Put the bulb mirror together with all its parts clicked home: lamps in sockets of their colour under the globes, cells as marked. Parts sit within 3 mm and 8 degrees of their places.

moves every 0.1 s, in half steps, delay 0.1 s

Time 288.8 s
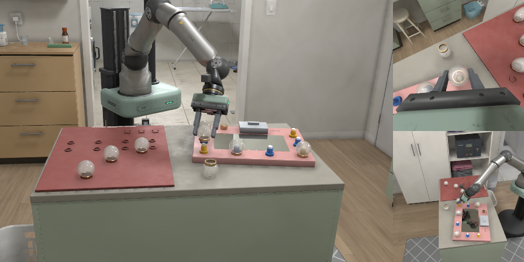C520 R513614557482577439404500529047e471529655

hold
hold
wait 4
R500512500
R500524500
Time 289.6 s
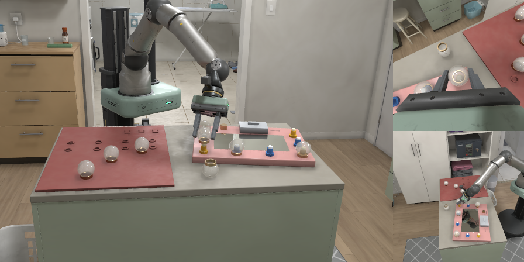C520 R513615557482577439404500529047e471530654

R501530501
R501528501
R500524500
R500518500
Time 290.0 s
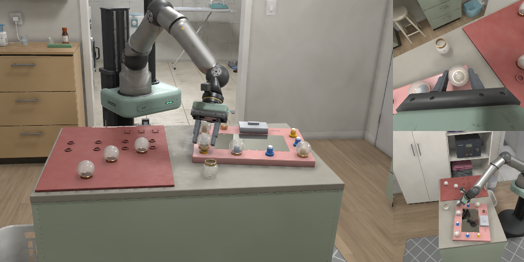C520 R513622557482577439404500529047e473532653

R500508500
hold
hold
R500508500
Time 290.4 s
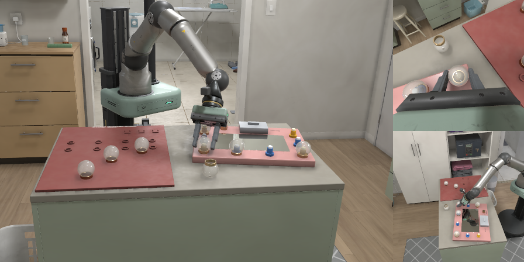C520 R513623557482577439404500529047e473533653

R500518500
R500522500
R500526500
R500528500
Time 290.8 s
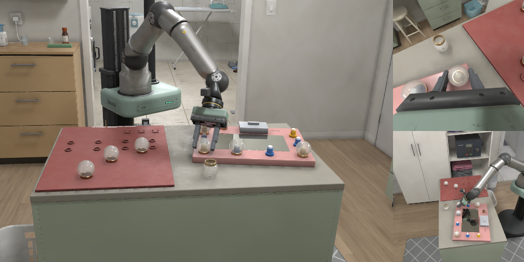C520 R513624557482576438404501529047e474533653

R500526500
R500512500
R500500500
R500498500
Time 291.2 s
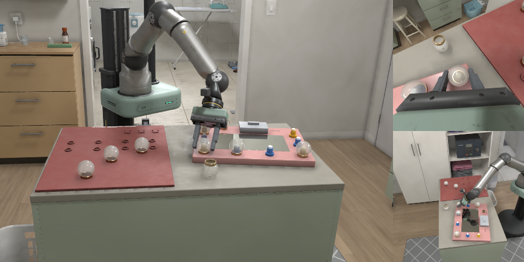C520 R513624557482577438404500529047e474533653

R500496500
hold
hold
R500486500
